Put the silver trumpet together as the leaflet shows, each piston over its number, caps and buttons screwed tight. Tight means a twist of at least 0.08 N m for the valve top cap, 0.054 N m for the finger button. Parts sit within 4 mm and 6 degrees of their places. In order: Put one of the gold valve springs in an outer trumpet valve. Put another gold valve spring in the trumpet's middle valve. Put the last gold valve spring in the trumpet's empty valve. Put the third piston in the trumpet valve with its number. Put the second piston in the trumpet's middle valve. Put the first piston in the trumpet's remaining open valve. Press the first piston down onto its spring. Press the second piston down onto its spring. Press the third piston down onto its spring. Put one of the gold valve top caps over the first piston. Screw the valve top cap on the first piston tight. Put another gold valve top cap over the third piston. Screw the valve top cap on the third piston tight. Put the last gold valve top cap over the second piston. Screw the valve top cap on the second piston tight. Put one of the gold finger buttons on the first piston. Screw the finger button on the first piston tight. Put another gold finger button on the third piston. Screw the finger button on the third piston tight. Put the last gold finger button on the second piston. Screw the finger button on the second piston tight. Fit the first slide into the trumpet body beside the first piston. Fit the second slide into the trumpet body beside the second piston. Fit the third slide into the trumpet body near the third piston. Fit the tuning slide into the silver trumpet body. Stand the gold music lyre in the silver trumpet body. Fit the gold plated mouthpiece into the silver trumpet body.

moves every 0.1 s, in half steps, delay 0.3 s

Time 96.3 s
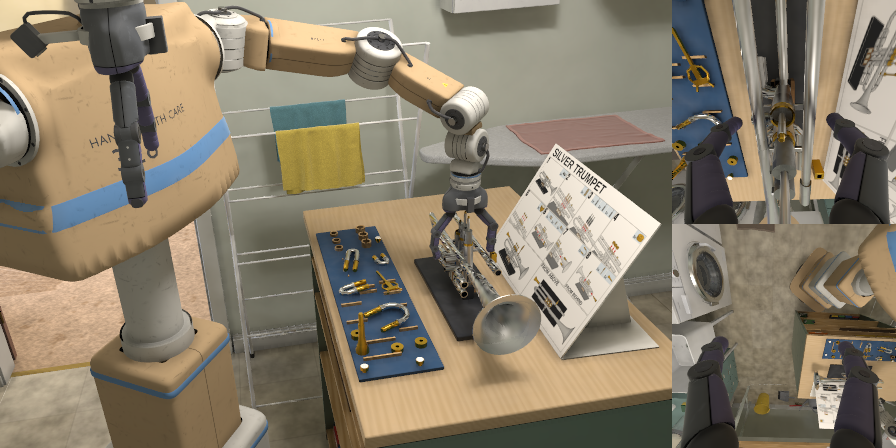C526 R454557399500600500484500599126t500426646i500574647e400493389 L563672551500600500599500515100t500559646i500442647e519573566

L494538504
L494530502
L494520502
hold
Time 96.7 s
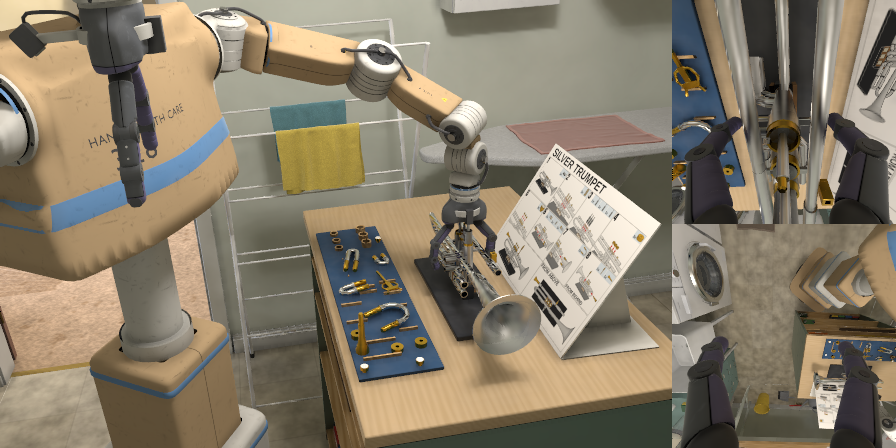C526 R454557399500600500484500599126t500426646i500574647e400493389 L562679551500600500599500515100t500559646i500442647e518578562

L492520504
hold
L492518504
L492502504
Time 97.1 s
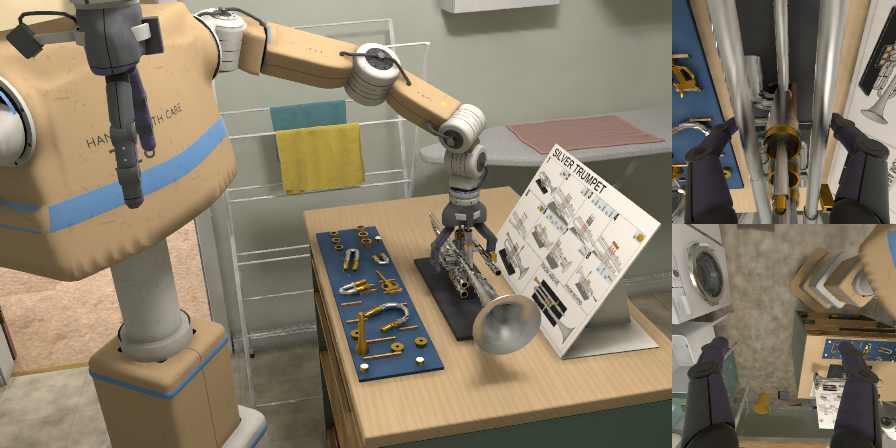C526 R454557399500600500484500599126t500426646i500574647e400493389 L563679551501600500599499515100t500559646i500442647e518578561

L492482504
L494454502
L494432496
L498450474
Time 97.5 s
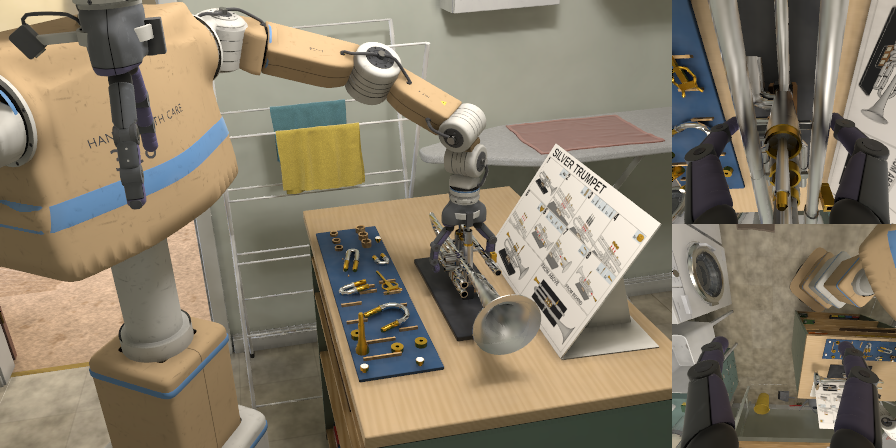C526 R455557399500600500484500599126t500426646i500574647e400493389 L562678551500600500599500515100t500559646i500442647e518577563

L501478456
L501506462
L500522484
L496528498
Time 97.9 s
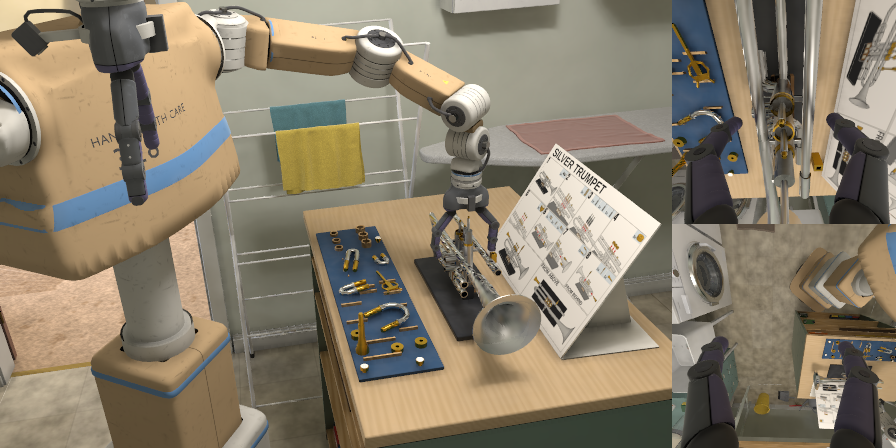C526 R454557400500600500484500599126t500426646i500574647e399493389 L563669547500600500599500515100t500559646i500442647e519571564

L494532502
L494536502
L494536502
L494534502
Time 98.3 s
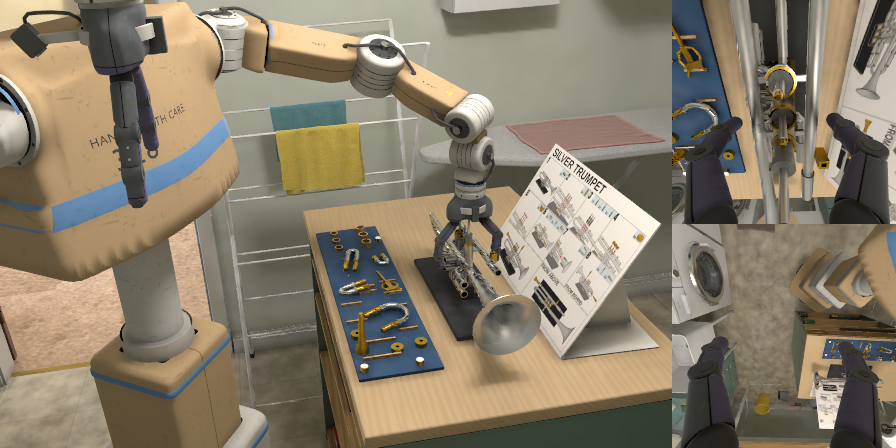C526 R454557400500600500484500599126t500426646i500574647e400493389 L563675544500600500599500515100t500559646i500442647e519575559

L494528502
L492520502
hold
hold
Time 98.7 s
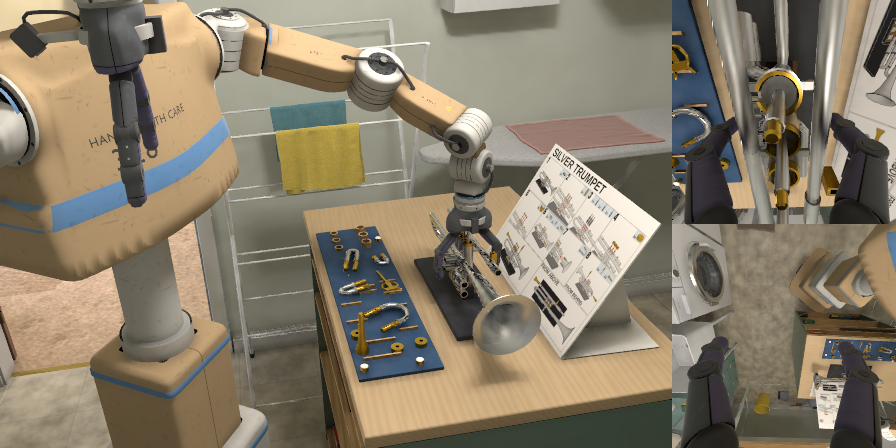C526 R454557399500600500484500599126t500426646i500574647e400493389 L564679544501600500599499515100t500559646i500442647e518579555

hold
hold
hold
L492502504
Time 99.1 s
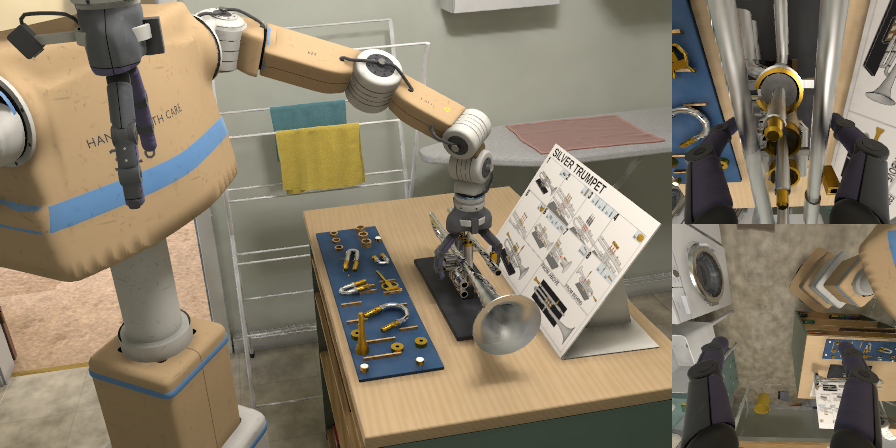C526 R454557399500600500484500599126t500426646i500574647e400493389 L564679544501600500599499515100t500559646i500442647e518580554

L492480504
L496448504
L496418502e511438542
L492402500
L488400496t500493500i500506500
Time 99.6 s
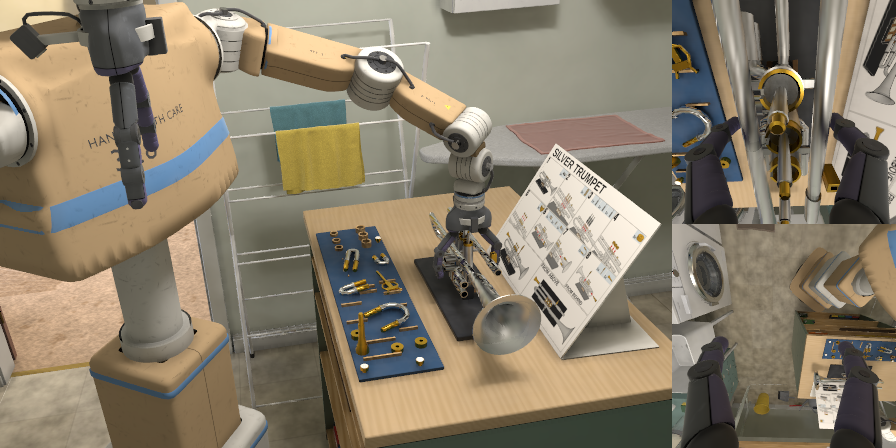C526 R455557400500600500484500599126t500426646i500574647e400493389 L564675544500600500599500515100t500559646i500442647e519575559

L468412485500498502500t500487500i500512500
L443430469500496502500i500512500
L425464447500494500500i500512500e498472518
L419498431500492502500t500497500i500512500e506492488
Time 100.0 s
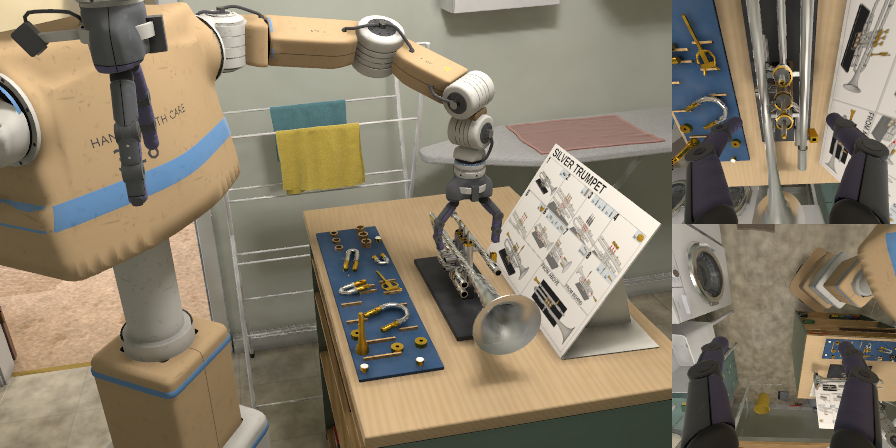C526 R454557400500600500484500599126t500426646i500574647e399493389 L561655543501600500599499516088t500552646i500447647e520562569

L421524423500492502500t500497500i500512500e509516468
L425542417500494502500t500494500i500512500e509530454
L435552417500494502500t500492500i500512500
L445560421500494502500t500489500i500506500
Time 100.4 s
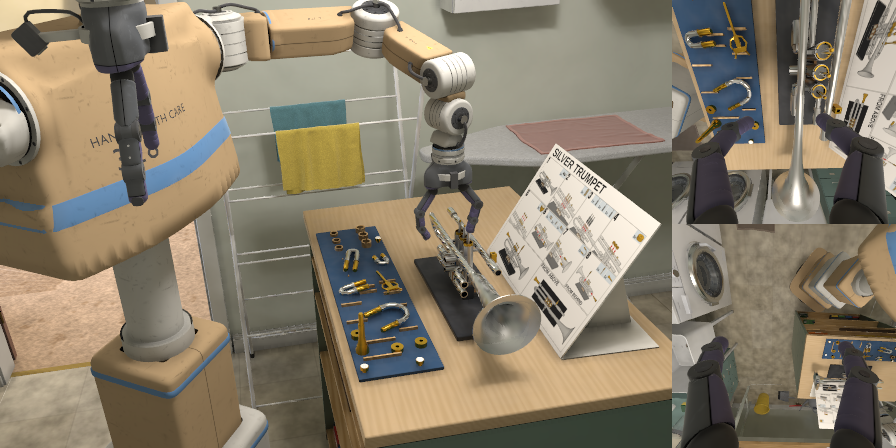C526 R454557400500600500484500599126t500426646i500574647e400493389 L545653530501600501598499521066t500545646i500462647e520560570

L455572427498494500500t500488500i500505500
L469576437498494500500t500488500i500504500
L487570458500494500500t500494498i500513497
L502562474500494498500t500496500i500502500
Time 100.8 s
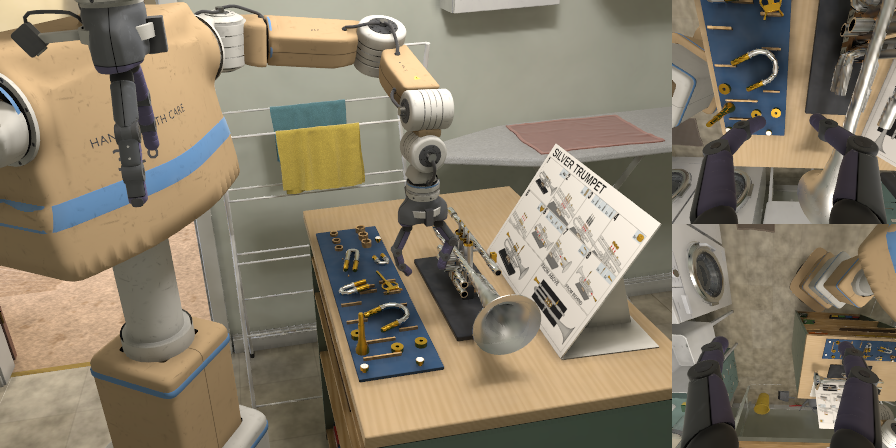C526 R455557400500600500484500599126t500426646i500574647e400493389 L535665515500600501597500524047t500535646i500472647e521570556

L510542488t500491498i500511497
L510522498t500499500i500496501
L506508502
L500502502t500504501
